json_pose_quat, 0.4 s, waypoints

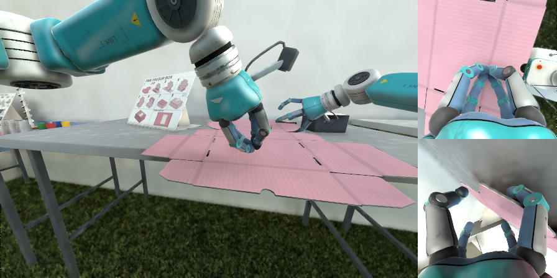R 762 -181 59, 59 66 -47, -75 67 -1, 80, tips 0 -47 123, 47 0 123, 0 47 123, -46 0 123. L 428 -17 46, 36 -41 -84, -62 -78 11, 0, tips 0 7 123, 8 0 123, 0 -6 123, -8 0 123. Base. Head 10 14. Camera 172 17 118, 95 17 -25, 18 -98 0
{"right": {"position": [0.762, -0.181, 0.059], "rotation": [0.472, -0.352, 0.781, 0.209], "gripper": 0.080, "thumb": [0.000, -0.047, 0.123], "index": [0.047, 0.000, 0.123], "middle": [0.000, 0.047, 0.123], "ring": [-0.046, 0.000, 0.123]}, "left": {"position": [0.428, -0.017, 0.046], "rotation": [0.145, 0.909, -0.302, 0.248], "gripper": 0.000, "thumb": [0.000, 0.007, 0.123], "index": [0.008, 0.000, 0.123], "middle": [0.000, -0.006, 0.123], "ring": [-0.008, 0.000, 0.123]}, "base": [0.000, 0.000, 0.000], "head": [0.179, 0.251]}

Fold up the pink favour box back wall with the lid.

{"right": {"index": [0.048, 0.000, 0.124]}, "left": {"position": [0.456, -0.020, 0.046], "rotation": [0.084, 0.850, -0.397, 0.335], "thumb": [0.000, 0.003, 0.121], "index": [0.002, 0.000, 0.120], "middle": [0.000, 0.000, 0.120], "ring": [-0.002, 0.000, 0.120]}}
